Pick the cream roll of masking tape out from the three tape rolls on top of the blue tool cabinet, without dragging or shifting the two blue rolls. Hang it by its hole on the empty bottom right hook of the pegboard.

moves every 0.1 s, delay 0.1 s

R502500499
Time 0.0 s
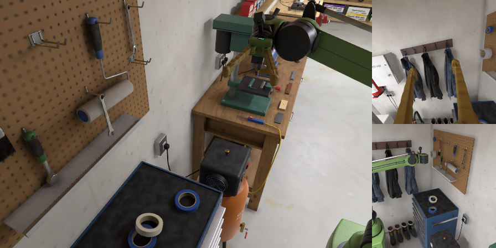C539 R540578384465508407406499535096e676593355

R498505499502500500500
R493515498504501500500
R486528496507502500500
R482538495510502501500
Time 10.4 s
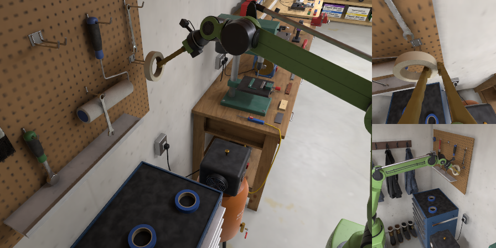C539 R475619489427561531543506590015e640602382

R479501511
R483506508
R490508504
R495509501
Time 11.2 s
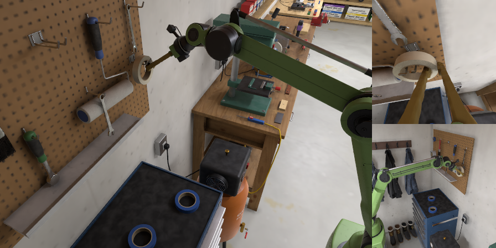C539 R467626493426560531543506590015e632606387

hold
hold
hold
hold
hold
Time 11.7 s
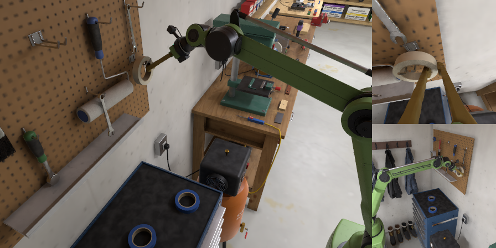C539 R467626493426560531542506590015e632606387

R502499500
hold
R502499501
hold
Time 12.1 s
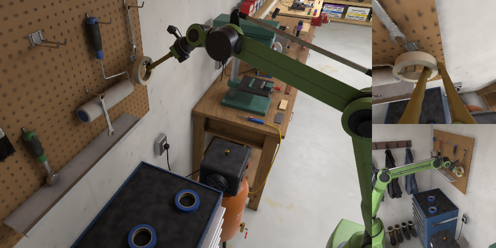C539 R467626493426560531542506590015e632606387

hold
R502499499
hold
hold
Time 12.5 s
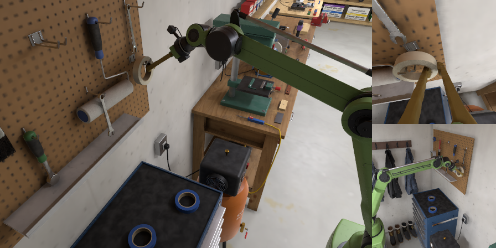C539 R467626493426560531543506590015e633606387

R501499500
R501499500500500500517
hold
hold
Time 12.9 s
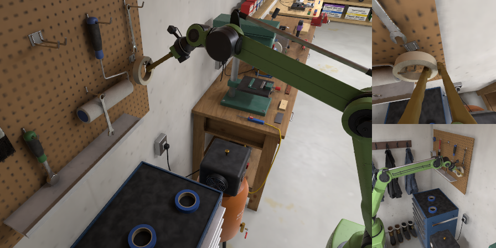C539 R467626493426560531543506590022e632606387

hold
hold
hold
hold
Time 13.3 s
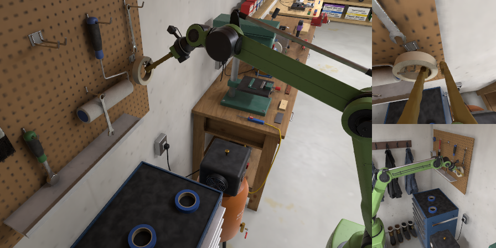C539 R467626493427560531543506590032e632606387

R507498498
R513498495
R523497490
R531497485
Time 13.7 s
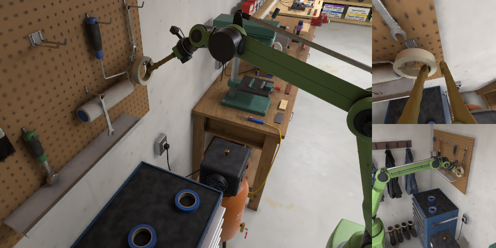C539 R474626490426560531543506590032e638603384

R540495481
R545493479500500500538
R543492480
R538491482
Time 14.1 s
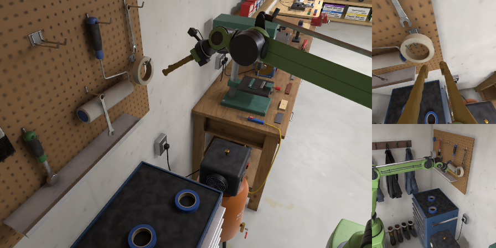C539 R492624481426560531543506590042e654597372

R529492486
R520493490
R510495495
R504498499
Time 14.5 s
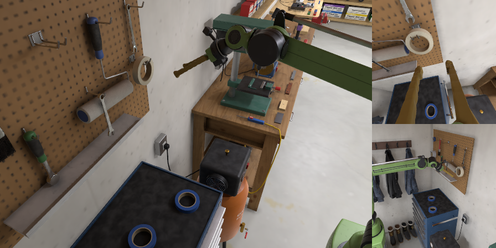C539 R499622478426560531543506590070e662595366

hold
hold
hold
hold
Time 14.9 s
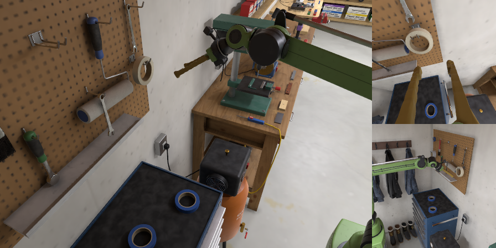C539 R499622478426560531543506590070e662595366

R502498499
hold
hold
hold
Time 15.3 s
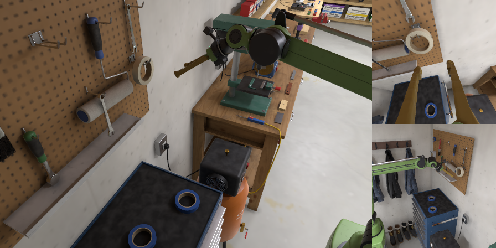C539 R499622478426560531543506590070e662595366

hold
hold
hold
hold
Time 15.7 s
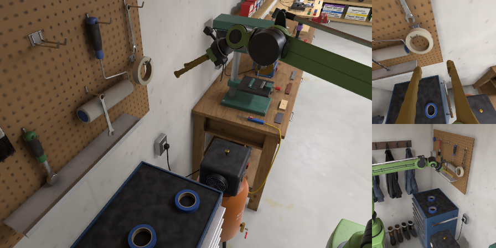C539 R499622478426560531543506590070e662595366

hold
hold
hold
hold
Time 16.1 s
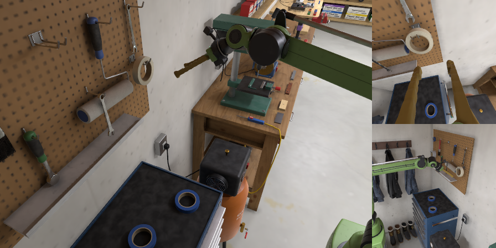C539 R499622478426560531543506590070e662595366

done
